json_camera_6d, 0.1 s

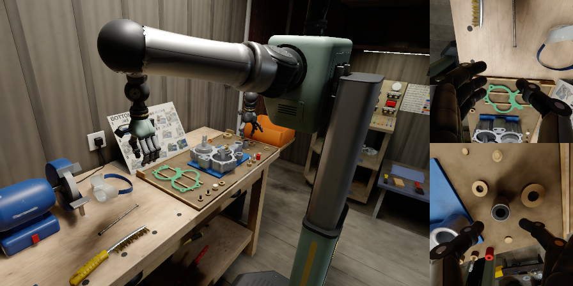R 194 -49 1446, -3 92 40, 79 -22 57, 51, tips 0 -35 145, 23 102 129, 0 34 147, -23 102 129. L -253 50 854, -4 92 40, -79 -27 55, 42, tips 0 31 144, 23 -30 146, 0 -29 146, -23 -29 146. Base. Camera 632, 4 -91 -40
{"right": {"position": [0.194, -0.049, 1.446], "rotation": [-0.614, -0.334, 0.715, 0.788, -0.223, 0.574], "gripper": 0.051, "thumb": [0.000, -0.035, 0.145], "index": [0.023, 0.102, 0.129], "middle": [0.000, 0.034, 0.147], "ring": [-0.023, 0.102, 0.129]}, "left": {"position": [-0.253, 0.050, 0.854], "rotation": [-0.609, 0.296, -0.736, -0.792, -0.271, 0.547], "gripper": 0.042, "thumb": [0.000, 0.031, 0.144], "index": [0.023, -0.030, 0.146], "middle": [0.000, -0.029, 0.146], "ring": [-0.023, -0.029, 0.146]}, "base": [0.000, 0.000, 0.000]}

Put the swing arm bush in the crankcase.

{"right": {"position": [0.193, -0.040, 1.454], "rotation": [-0.614, -0.335, 0.715, 0.789, -0.224, 0.573], "gripper": 0.051, "thumb": [0.000, -0.036, 0.145], "index": [0.023, 0.102, 0.129], "middle": [0.000, 0.034, 0.147], "ring": [-0.023, 0.102, 0.129]}, "left": {"position": [-0.253, 0.050, 0.854], "rotation": [-0.609, 0.296, -0.736, -0.792, -0.271, 0.547], "gripper": 0.042, "thumb": [0.000, 0.031, 0.144], "index": [0.023, -0.029, 0.146], "middle": [0.000, -0.029, 0.146], "ring": [-0.023, -0.029, 0.146]}, "base": [0.000, 0.000, 0.000]}
